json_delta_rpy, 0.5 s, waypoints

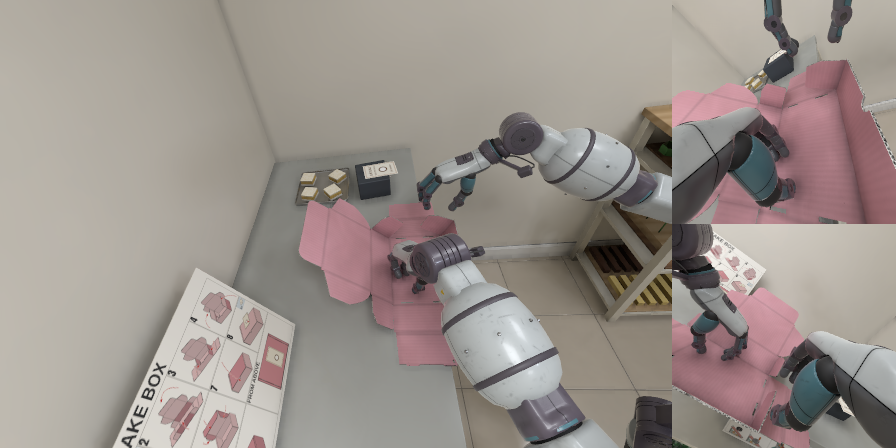R 683 -265 929, 24 11 -96, 88 40 26, 50, tips 21 23 153, 30 93 155, 6 93 154. L 703 -68 823, 5 5 -100, -80 61 -1, 38, tips 20 -28 153, 30 -84 154, 6 -88 155. Base. Camera 532 406 1549, 44 -57 -69, -87 -47 -17

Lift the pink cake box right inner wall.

{"right": {"position": {"x": 35.9, "y": -73.2, "z": -6.8}, "rotation": {"roll": 9.6, "pitch": -19.4, "yaw": -1.2}, "grip": 0.53, "thumb": {"thumb_x": -0.2, "thumb_y": -7.5, "thumb_z": 0.0}, "index": {"index_x": 0.0, "index_y": 7.7, "index_z": 0.0}, "middle": {"middle_x": 0.0, "middle_y": 7.8, "middle_z": 0.1}}, "left": {"position": {"x": -0.9, "y": 1.9, "z": -18.0}, "rotation": {"roll": 0.1, "pitch": -0.2, "yaw": 0.0}, "thumb": {"thumb_x": 1.9, "thumb_y": -1.4, "thumb_z": 0.4}, "index": {"index_x": 0.2, "index_y": -3.1, "index_z": 0.9}, "middle": {"middle_x": 0.0, "middle_y": -0.1, "middle_z": 0.0}}}
